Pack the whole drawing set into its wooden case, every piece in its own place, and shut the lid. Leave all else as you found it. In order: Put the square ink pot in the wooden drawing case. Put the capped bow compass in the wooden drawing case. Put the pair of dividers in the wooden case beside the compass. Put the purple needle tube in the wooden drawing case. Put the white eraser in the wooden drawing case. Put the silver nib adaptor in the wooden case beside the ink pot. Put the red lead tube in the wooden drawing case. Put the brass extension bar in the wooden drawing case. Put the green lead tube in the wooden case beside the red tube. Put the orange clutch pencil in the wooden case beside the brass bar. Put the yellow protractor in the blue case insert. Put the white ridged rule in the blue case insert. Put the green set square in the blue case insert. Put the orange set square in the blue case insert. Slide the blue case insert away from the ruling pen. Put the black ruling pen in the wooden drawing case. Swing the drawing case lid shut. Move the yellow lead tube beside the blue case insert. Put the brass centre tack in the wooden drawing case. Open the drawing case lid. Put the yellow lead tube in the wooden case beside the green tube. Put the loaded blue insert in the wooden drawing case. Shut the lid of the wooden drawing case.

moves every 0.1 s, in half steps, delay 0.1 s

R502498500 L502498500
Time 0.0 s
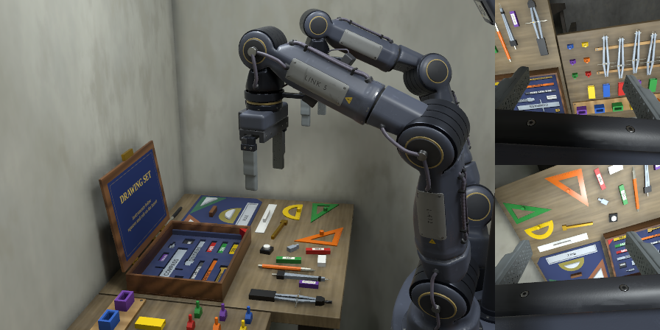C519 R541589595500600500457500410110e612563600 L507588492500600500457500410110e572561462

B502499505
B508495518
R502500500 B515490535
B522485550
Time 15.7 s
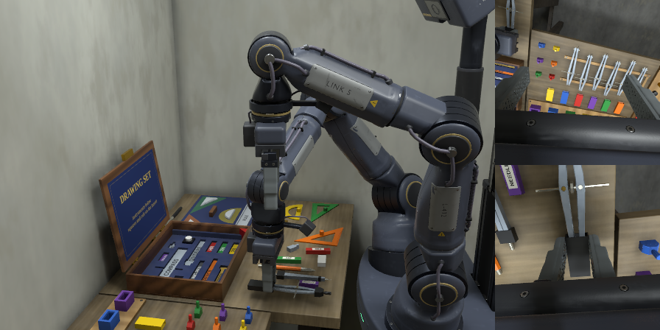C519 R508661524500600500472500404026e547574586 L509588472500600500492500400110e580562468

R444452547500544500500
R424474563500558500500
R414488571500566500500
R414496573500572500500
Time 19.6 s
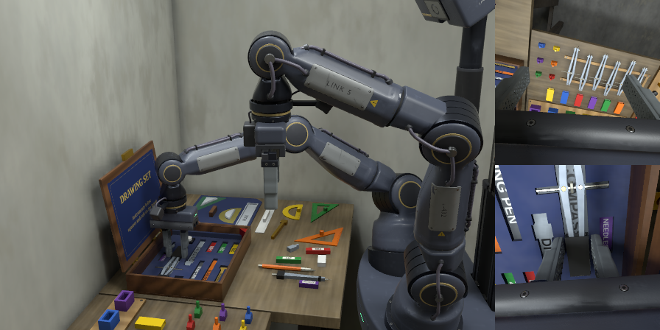C519 R452668569500600500403501523031e526596590 L509588472500600500492500400110e581562468

R502486500
R504470501500498500500e503494507
R513448499500492502500e508480508
R524436495500484502500
R542444487500476500500
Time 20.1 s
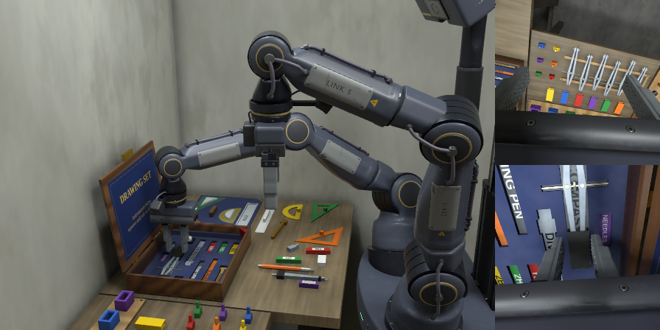C519 R454661569500600499402500519031e529591592 L509588472500600500492500400110e581561468

R557464482500468500495
R568480478500462500500
R575488476500456500500
R579494475500450498500
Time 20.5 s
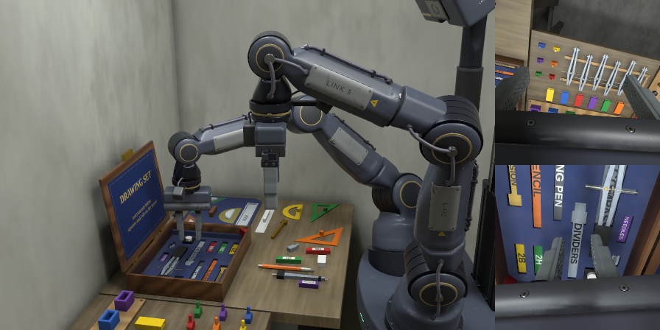C519 R466654564500600500400500495031e539580595 L509588472500600500492500400110e581561468

R583498476500444498500
R590498473500436500500
R597498468500430500500
R599498469500428500500
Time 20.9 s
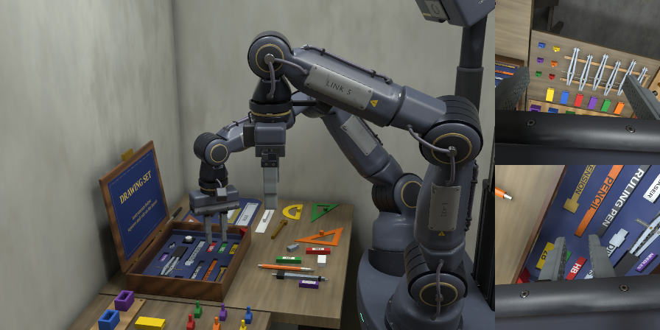C519 R483654559500600500412500453026e549572599 L509588472500600500492500400110e581561468

R599498469500428500500e539476527
R606498466500428498500
R608500467500430498500
R603502468498440500500
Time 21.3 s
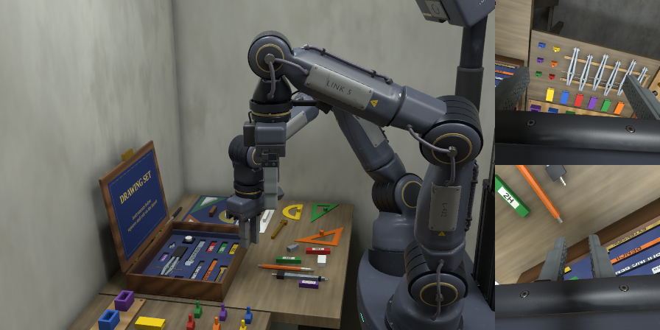C519 R504654552500600500447500415026e557567604 L509588472500600500492500400110e580561468

R590508471498452500500
R570518479500468498500
R549528484500480498500
R526530492
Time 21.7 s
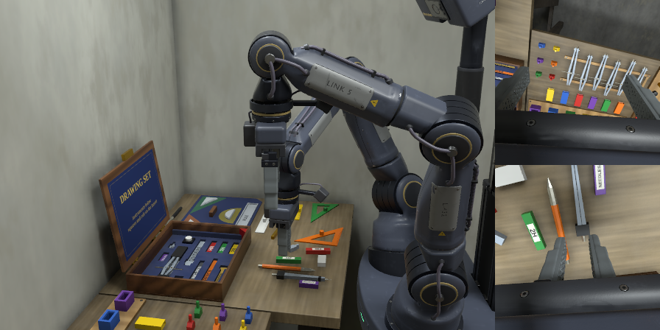C519 R521657546500600500476500403026e561565604 L509588472500600500492500400110e580561468

R513524497500496500500
R504512501
hold
hold
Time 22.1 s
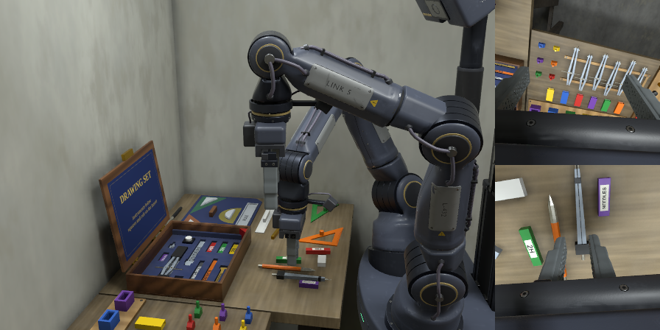C519 R524661545500600500479500402026e561565603 L509588472500600500492500400110e580561468

hold
R500490502
R500480502
R495478503
R489484504
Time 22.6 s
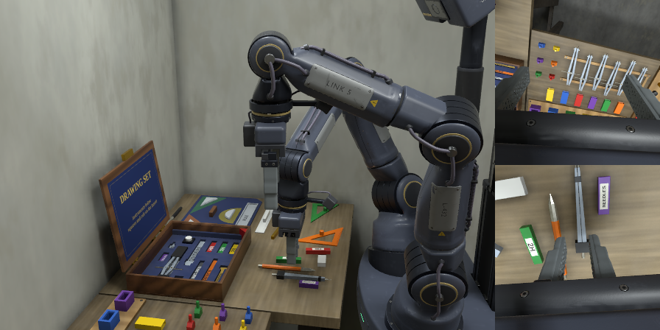C519 R523659545500600500479500402026e561565604 L509588472500600500492500400110e580561468

R476500505
R472514508500500500503
R476520507
R489516504
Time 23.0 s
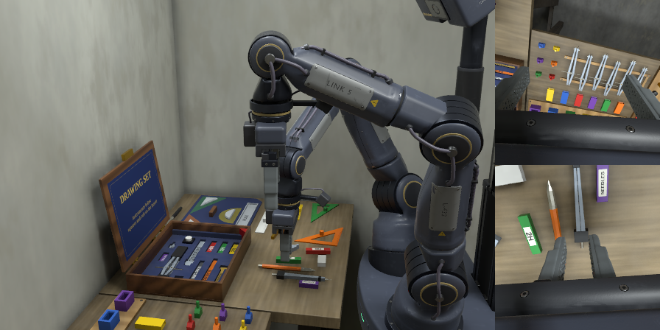C519 R518660546500600500478500402026e559566603 L509588472500600500492500400110e580561468

hold
hold
hold
R500514500500502500500
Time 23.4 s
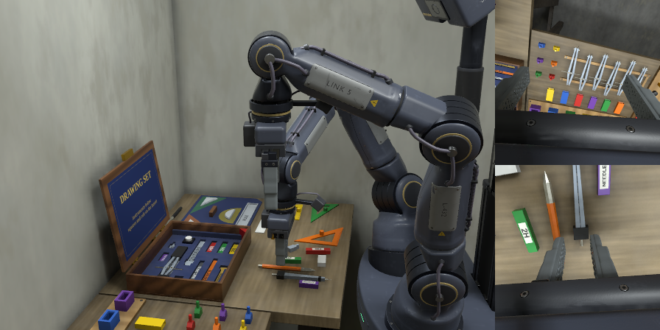C519 R517661546500600500479500402029e558567603 L509588472500600500492500400110e581561468

R498528498
R499536496
R499534496
R500528498
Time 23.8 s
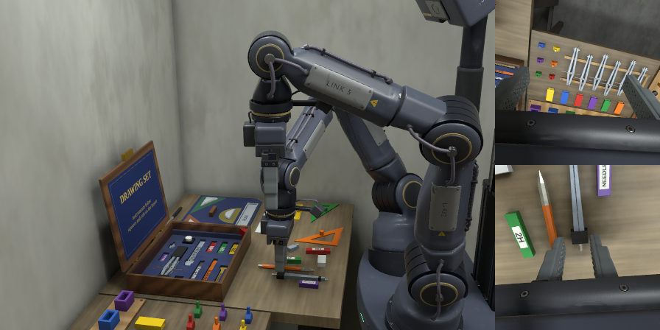C519 R517666546500600500478500403029e555568601 L509588472500600500492500400110e581561468

R500516500
R502508502
R502502502
hold
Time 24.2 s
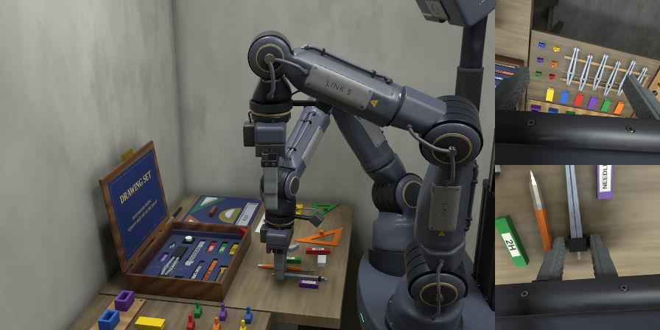C519 R516670546500600500478500403029e553569600 L509588472500600500492500400110e581561468

R502498500500502500481
R502498500
hold
hold
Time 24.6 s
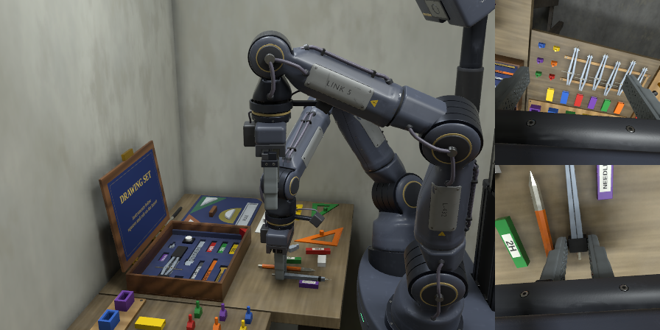C519 R516670546500600500477500403020e553569600 L509588472500600500492500400110e581561468

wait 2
R502484500
R500468502500498500500
R493442503498488502500
R482426506498476500500
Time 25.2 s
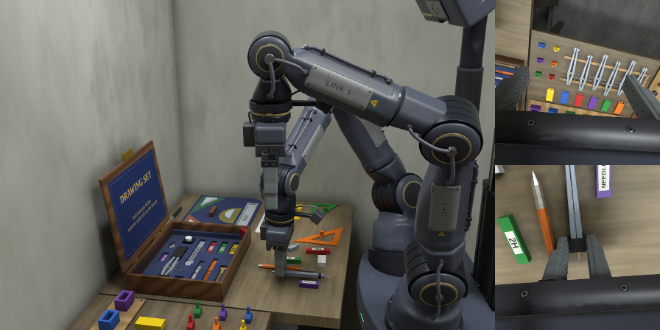C519 R516666546500600500478500402020e556568602 L509588472500600500492500400110e581561468

R458432515500458500500
R433456524502444500500
R416480528500432500500e453532516
R410492529500424500500e443540516
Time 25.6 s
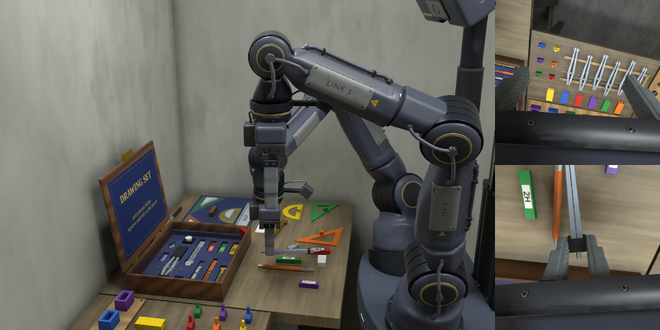C519 R506654549500600500511500401020e552570606 L509588472500600500492500400110e580561468

R410498529500422500500
R412498528500420502500
R414500528500420502500
R411500529500422502500
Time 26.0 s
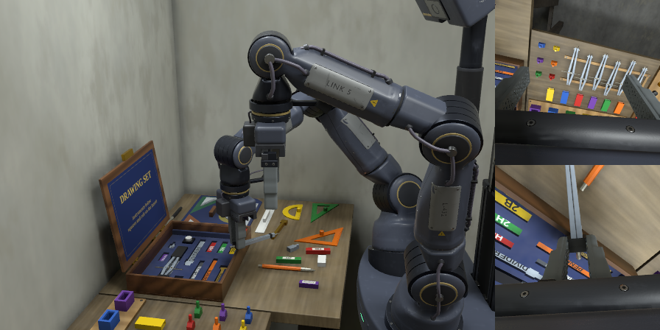C519 R487654555501600500562499421020e541579607 L509588472500600500492500400110e581561468

R411500529500426500500
R416504528500434500500
R423518524500442502500
R434532522502454502500
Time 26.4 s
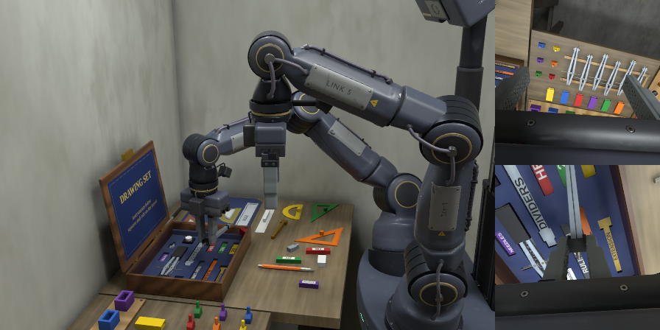C519 R471654560501600500590499456020e533588606 L509588472500600500492500400110e581561468

R458542515502472502500
R482544506500488502500
R498536502
R502524502
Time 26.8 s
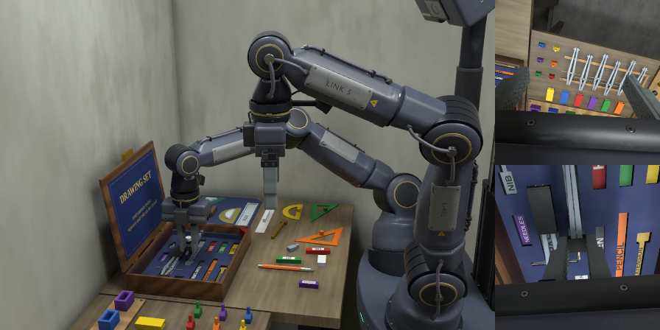C519 R461664563500600500597500478020e526596605 L509588472500600500492500400110e581561468

R502512502500500500500
hold
hold
hold
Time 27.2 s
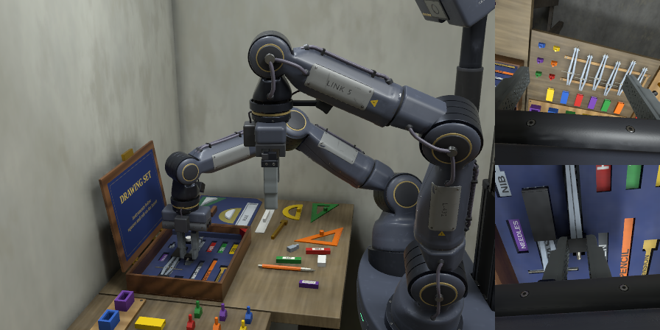C519 R461666563500600500598500478020e526597605 L509588472500600500492500400110e581561468

R502500498
R500502498
R502506500502500502500
R502508500
R502508500500500500500
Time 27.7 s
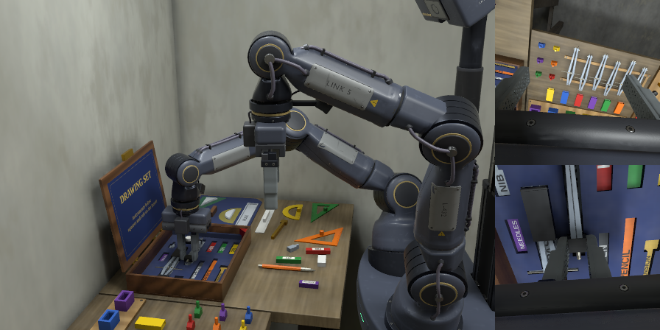C519 R461668563499600501598501478020e526597605 L509588472500600500492500400110e581561468

hold
R502502502
hold
hold
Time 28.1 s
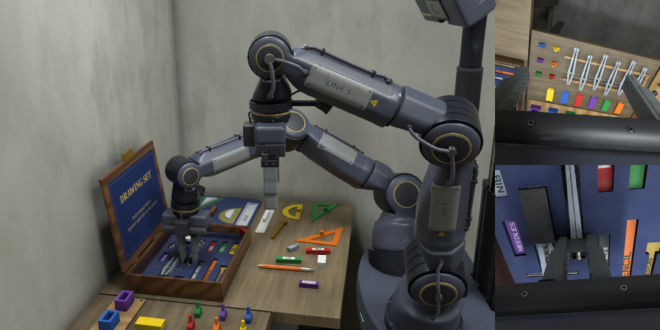C519 R461669563500600500598500478020e526598605 L509588472500600500492500400110e581561468

hold
R502498500500500500510
R502498500500500500506
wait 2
R502492500
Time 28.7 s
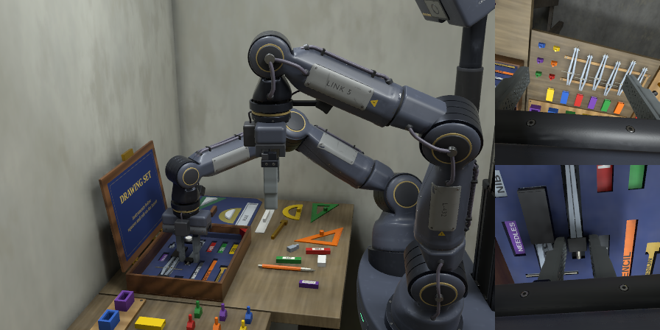C519 R461668563500600500598500478026e526598605 L509588472500600500492500400110e581561468

R502480500
R506460499500498502500
R515440495498496502500
R536440487496494501500e521470515
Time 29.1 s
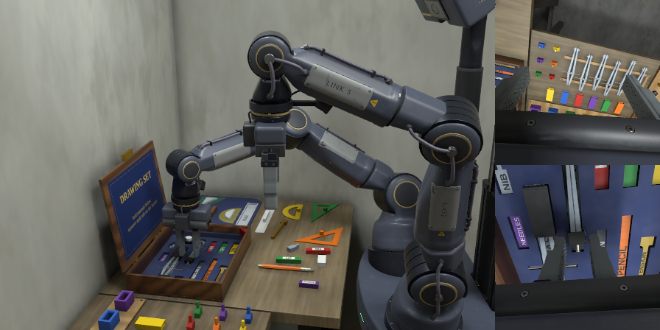C519 R462661562499600500598501479026e528594605 L509588472500600500492500400110e581561468

R558456480496490501500
R573478475494488501532
R582490471492484500500
R587500468490482500500
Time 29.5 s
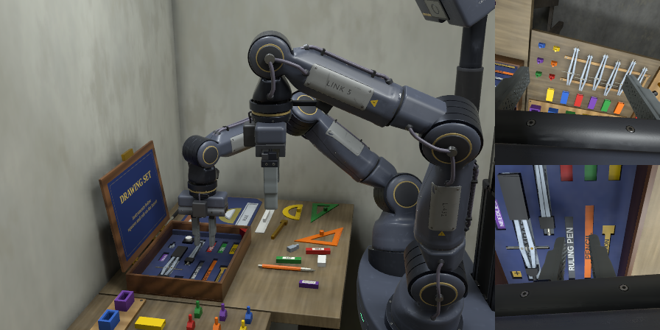C519 R475655557499600495599501487026e535586611 L509588472500600500492500400110e581561468

R592504465490480500500
R600506463488478499500
R605506462486476499500
R613506460486474499500e533480528
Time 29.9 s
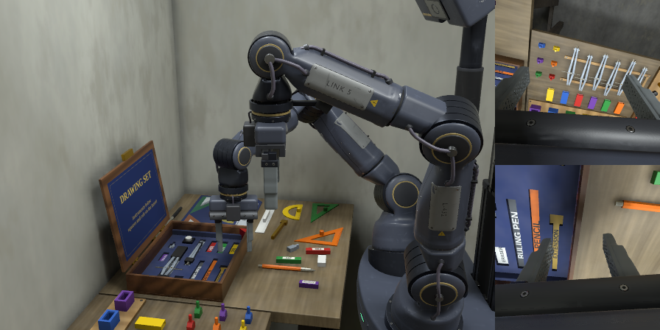C519 R495657549500599487600500503058e543580616 L509588472500600500492500400110e581561468

R614506458486474499500
R614506456486476497500
R607506460489478495500
R596506466491482496500
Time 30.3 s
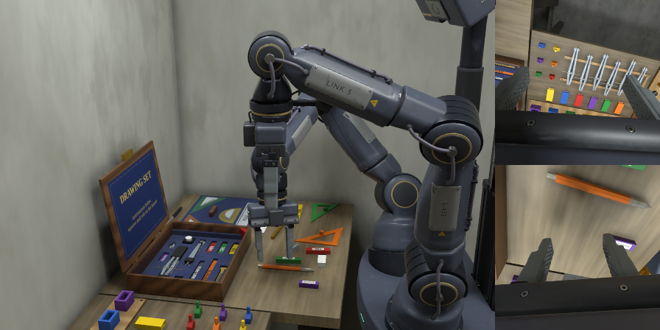C519 R518658541504598478598500520058e549576620 L509588472500600500492500400110e581561468

R580506471492488498500
R558508478494492499500
R536508487
R520506494
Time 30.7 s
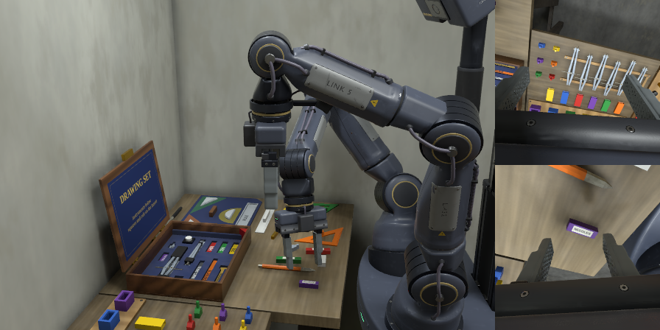C519 R531660536507597475596500527058e551574619 L509588472500600500492500400110e580561468

R509502498
hold
hold
R502490500
R502482500500502500500
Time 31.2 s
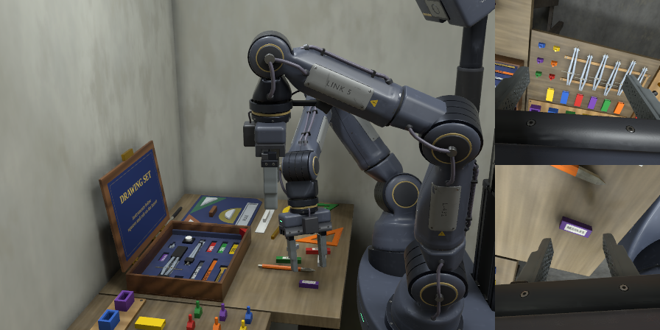C519 R532661535507597475596500527058e551574619 L509588472500600500492500400110e580561468

R500478500500514500500
R500482498500530500500
R499492496500544500500
R502504492500548500500
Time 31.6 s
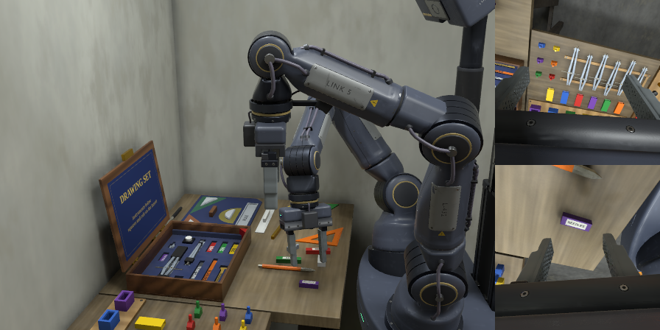C519 R532657535505597475599500517058e554572619 L509588472500600500492500400110e581561468

R500512492500546500500
R499514494500540500500
R501514496500528500500
R502510498500516500500
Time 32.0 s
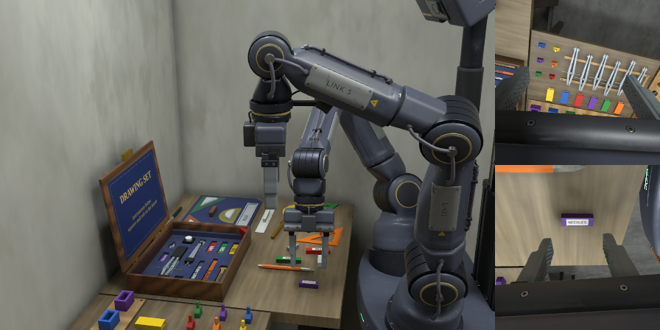C519 R532659533496597475598499482058e558568614 L509588472500600500492500400110e580561468

R502506500
hold
hold
hold
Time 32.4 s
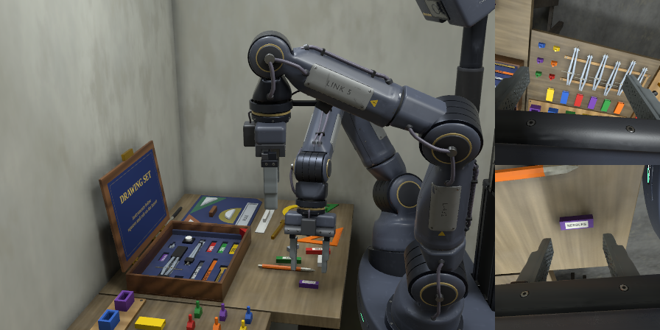C519 R532661533495597475597499478058e558568613 L509588472500600500492500400110e580561468

R502512500500500502500
R502526500
R502536500
R500536502
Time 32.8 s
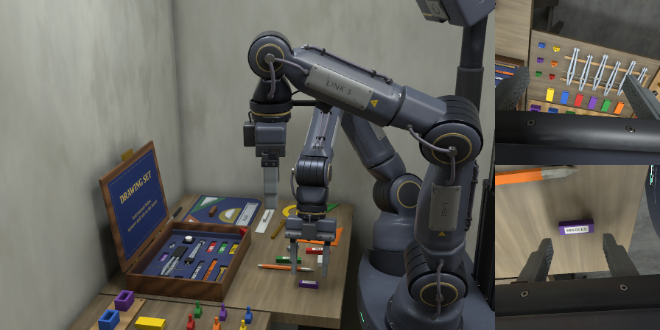C519 R532665533494597475597500478058e556569612 L509588472500600500492500400110e580561468

R502528500e479510493
R502516500
hold
R502502502
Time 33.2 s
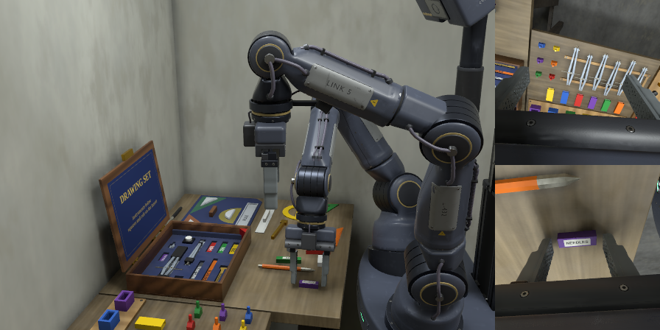C519 R532670533494597475597500478058e553570611 L509588472500600500492500400110e581561468

hold
R500498500500500500478
R500498500
hold
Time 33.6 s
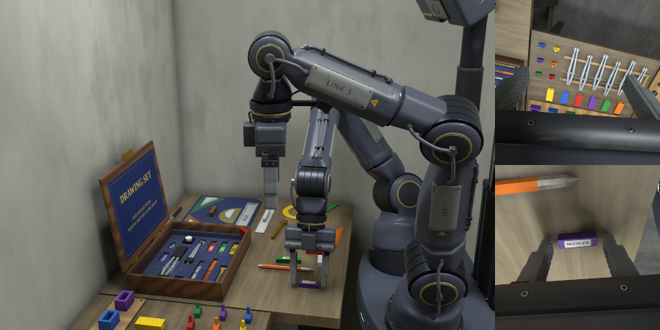C519 R531670533494597475597500478058e553570611 L509588472500600500492500400110e581561468

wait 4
R502498500500500500492
hold
hold
R502484502
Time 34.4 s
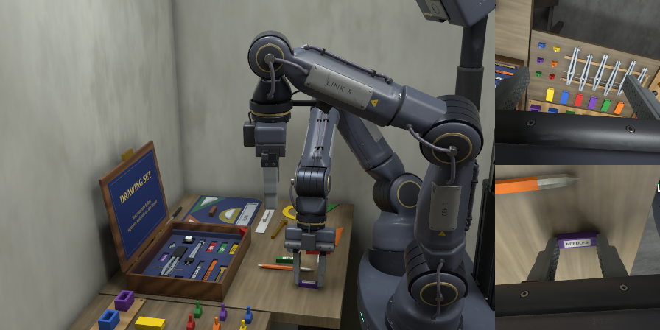C519 R532670533494597475597500478043e553570611 L509588472500600500492500400110e581561468

R500466502500502500500
R490442506500508500500
R475430511500516500500
R441440526500528500500
